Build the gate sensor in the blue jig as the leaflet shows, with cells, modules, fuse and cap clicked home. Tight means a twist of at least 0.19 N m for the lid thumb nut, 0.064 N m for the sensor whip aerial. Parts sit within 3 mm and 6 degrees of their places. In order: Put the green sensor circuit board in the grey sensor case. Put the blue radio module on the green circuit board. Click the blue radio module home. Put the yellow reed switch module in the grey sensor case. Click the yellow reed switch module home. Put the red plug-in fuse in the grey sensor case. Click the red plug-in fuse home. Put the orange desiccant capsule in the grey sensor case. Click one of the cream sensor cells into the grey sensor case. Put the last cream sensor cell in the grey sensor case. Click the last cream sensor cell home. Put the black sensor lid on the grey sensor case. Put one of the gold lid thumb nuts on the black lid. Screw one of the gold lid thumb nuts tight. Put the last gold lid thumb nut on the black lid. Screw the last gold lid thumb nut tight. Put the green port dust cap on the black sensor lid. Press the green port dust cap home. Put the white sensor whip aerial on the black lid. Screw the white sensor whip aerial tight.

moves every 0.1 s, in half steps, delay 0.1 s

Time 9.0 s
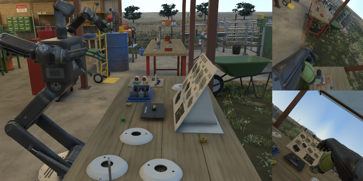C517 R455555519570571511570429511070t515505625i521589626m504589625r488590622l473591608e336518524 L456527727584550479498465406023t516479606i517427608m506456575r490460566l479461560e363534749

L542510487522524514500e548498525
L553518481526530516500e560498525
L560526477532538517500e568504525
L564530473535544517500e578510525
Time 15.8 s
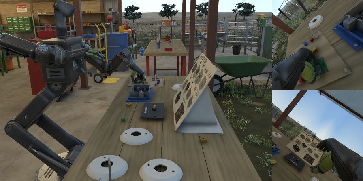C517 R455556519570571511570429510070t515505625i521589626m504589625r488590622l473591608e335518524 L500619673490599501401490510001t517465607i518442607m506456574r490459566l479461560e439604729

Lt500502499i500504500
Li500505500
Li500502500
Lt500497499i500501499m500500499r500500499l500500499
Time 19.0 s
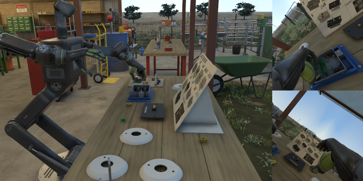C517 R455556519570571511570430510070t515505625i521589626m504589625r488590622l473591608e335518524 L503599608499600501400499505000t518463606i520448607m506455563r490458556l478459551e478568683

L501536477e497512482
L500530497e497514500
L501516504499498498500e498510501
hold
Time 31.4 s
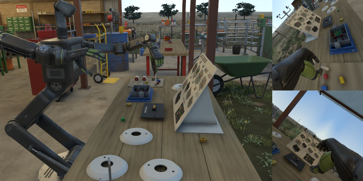C517 R455556519570571511570430511070t515505625i521589626m504589625r488590622l473591608e335518524 L531591662500600500468500595008t516470623i516438624m506456572r490460564l479460558e467564723

L527514564500536500500
L525530556500536500500
L515550534500528500500
L505562514502518499500
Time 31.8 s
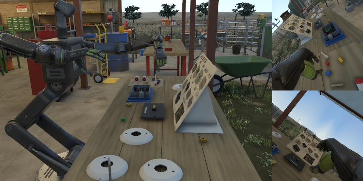C517 R455556519570571511570430511070t515505625i521589626m504589625r488590622l473591608e335518524 L537596675500600499494501600015t515474624i515432625m506456574r490460566l479461560e470564718

L501544504503510500500e501508492
hold
L500498500
hold
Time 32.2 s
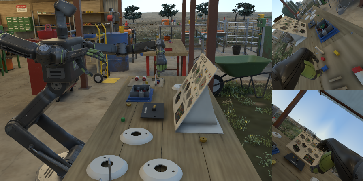C517 R455556519570571511570430510070t515505625i521589626m504589625r488590622l473591608e335518524 L537603676500600500500500600015t515474624i515432625m506456574r490460566l479461560e470565717

hold
hold
hold
L501524504499498498500
L500548507499496498500
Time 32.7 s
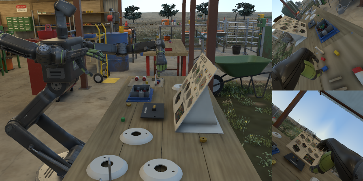C517 R455556519570571511570430510070t515505625i521589626m504589625r488590622l473591608e335518524 L537603676500600500500500600015t515474624i515432625m506456574r490460566l479461560e470565717

L500550507
L500536503
L500520500
L500506500
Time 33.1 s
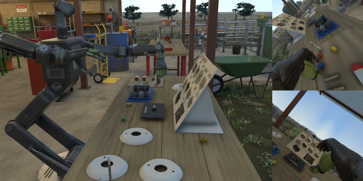C517 R455556519570571511570430511070t515505625i521589626m504589625r488590622l473591608e335518524 L537613677500600500498500600015t515474624i515432625m506456574r490460566l479461560e469570717

hold
hold
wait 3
Lt500494500i500505500
hold
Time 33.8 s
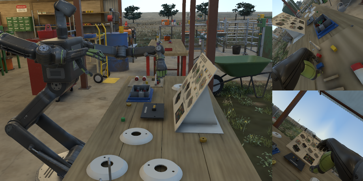C517 R455556519570571511570430510070t515505625i521589626m504589625r488590622l473591608e335518524 L537614677500600500498500600015t515474624i515432625m506456574r490460566l479461560e469570717

Li501505500
Lt500495500i501505500
Lt500496500i501505500
Lt500496500i500505500
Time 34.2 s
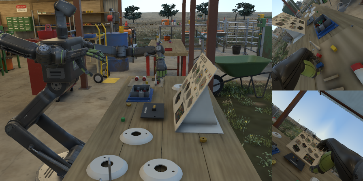C517 R455556519570571511570430510070t515505625i521589626m504589625r488590622l473591608e335518524 L537614677500600500498500600005t515467624i516439626m506456574r490460566l479461560e469570717

Lt500499500i500501500
Lt500495498i500506498m500500499r500500499l500499499
Lt501490496i502510496m500500497r500500497l500500498
Lt501487495i502513495l501500497
Li502511496m500500497r500500497l501500497
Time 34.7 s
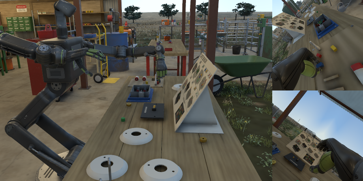C517 R455556519570571511570430510070t515505625i521589626m504589625r488590622l473591608e335518524 L537614677500600500498500600002t515466624i516442625m507456572r490460564l479461558e469570717

Li502511496m500500497r500500497
Lm500500497r500500497l501500497
Li502512496m500500497r500500497l500500498
hold
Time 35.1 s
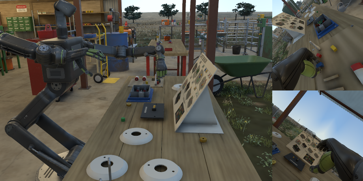C517 R455556519570571511570430510070t515505625i521589626m504589625r488590622l473591608e335518524 L537614677500600500498500600002t515465624i517441625m507456569r490460561l479461556e469570717

Lt501488497m500500497r500499497l500500498
hold
hold
Lt502488496m500500497r499499498l500499499
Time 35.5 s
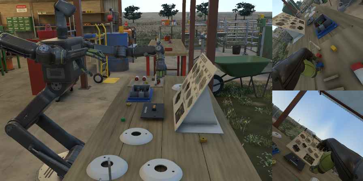C517 R455556519570571511570430510070t515505625i521589626m504589625r488590622l473591608e335518524 L537614677500600500498500600002t515465624i517441625m507456566r490459558l479461553e469570717

L500490500
L500476500
L498452501m500499499r500498499l500499499
L500424503
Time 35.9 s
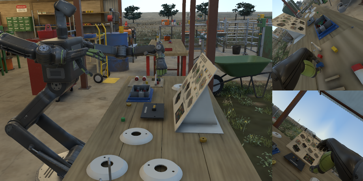C517 R455556519570571511570430510070t515505625i521589626m504589625r488590622l473591608e335518524 L537610677500600500498500600002t515465624i517441625m507456563r490459557l478460552e469569717

L495410494500494500500
L486414478500486500500
L479436461500478500500e490478524
L471466447500470500500
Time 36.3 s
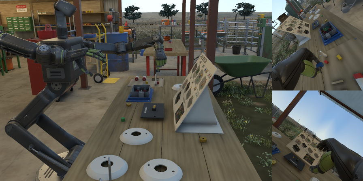C517 R455556519570571511570430510070t515505625i521589626m504589625r488590622l473591608e335518524 L535592672501600500489500599002t515465624i517441625m507455563r490457556l478459551e469562721

L466490436498466501500
L465500434498464501500
L466498433498464501500
L466498433498464501500
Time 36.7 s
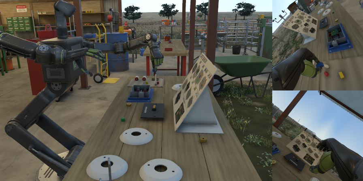C517 R455556519570571511570430511070t515505625i521589626m504589625r488590622l473591608e335518524 L528590658500600500464500593002t515465624i517441625m507455563r490457556l478459551e466563725

L465500431498464501500
L465498434499464498500
L465498434499464498500
L466498433498462501500e515492477
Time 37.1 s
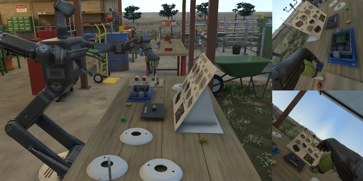C517 R455556519570571511570430510070t515505625i521589626m504589625r488590622l473591608e335518524 L521591643501600500441501580002t515465624i517441625m507455563r490457556l478459551e467563723

L466498433498462501500e521488465
L466496433498464501500
L466498433498464501500
L467498435497462500500
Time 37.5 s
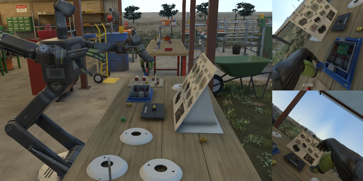C517 R455556519570571511570430510070t515505625i521589626m504589625r488590622l473591608e335518524 L514590628501600500421501561002t515465624i517441625m507455563r490457556l478459551e472561714

L466500436498462501500
L465500434498464501500
L466498433500464500500
L467498435500464500500
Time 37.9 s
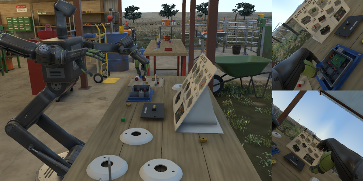C517 R455556519570571511570430510070t515505625i521589626m504589625r488590622l473591608e335518524 L507591615501600499409501541002t515465624i517441625m507455563r490457556l478459551e477561702

L468508439498464501500e511494413
L471526447498466501500e505502418
L480538462500474500500e500514438
L491548484500484500500e497526468
